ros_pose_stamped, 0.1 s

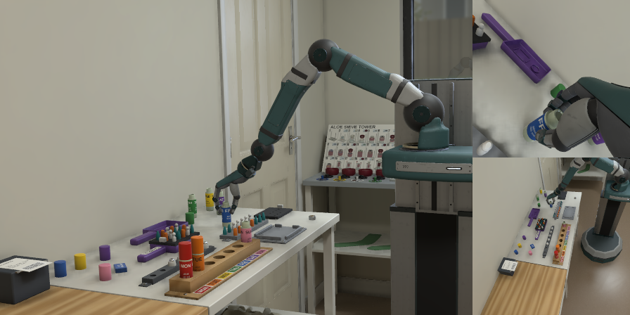R 161 -619 59, 1 -7 -100, 14 -99 7, 23, tips 15 29 124, 21 67 126, 4 66 125. Base. Camera 1925 463 487, -86 -50 -12, -50 86 -4
pose: {position: {x: 0.1607, y: -0.6191, z: 0.0586}, orientation: {x: 0.997, y: 0.070, z: 0.001, w: 0.034}}
gripper: {position: 0.0228}
thumb: {thumb_x: 0.0149, thumb_y: 0.0288, thumb_z: 0.1243}
index: {index_x: 0.0214, index_y: 0.0668, index_z: 0.1256}
middle: {middle_x: 0.0041, middle_y: 0.0665, middle_z: 0.1249}
base: {forward: 0.0000, left: 0.0000, turn_left: 0.000}

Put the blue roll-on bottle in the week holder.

pose: {position: {x: 0.1607, y: -0.6193, z: 0.0755}, orientation: {x: 0.997, y: 0.070, z: 0.001, w: 0.035}}
gripper: {position: 0.0069}
thumb: {thumb_x: 0.0179, thumb_y: 0.0558, thumb_z: 0.1143}
index: {index_x: 0.0203, index_y: 0.0488, index_z: 0.1189}
middle: {middle_x: 0.0042, middle_y: 0.0587, middle_z: 0.1214}
